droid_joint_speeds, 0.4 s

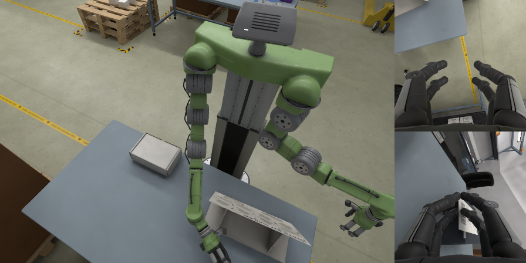R joints -26 20 10 43 102 -40 -66, 604 221 885, 46 86 -23, 47 -1 88, 0, tips 19 -6 147, 18 7 147, -18 7 148, -18 -8 147. L joints 74 -6 78 35 51 -136 -39, 205 640 970, 0 0 -100, -96 27 0, 50, tips 19 33 147, 18 -33 147, -18 -33 147, -18 33 147. Torso joints 768. Base. Camera 734 117 1959, -54 -26 -80, -46 89 2

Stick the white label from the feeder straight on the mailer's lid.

[0.00, -0.07, 0.08, 0.05, -0.09, 0.01, 0.10, 1.00, 0.000, -0.004, 0.003, 0.000, 0.007, 0.003, 0.000, 0.007, 0.002, 0.000, -0.006, 0.003, 0.00, -0.01, 0.01, 0.00, 0.00, 0.00, 0.00, 0.61, 0.000, 0.000, 0.000, 0.000, 0.000, 0.000, 0.000, 0.000, 0.000, 0.000, 0.000, 0.000, 0.000, 0.000, 0.000, 0.000]
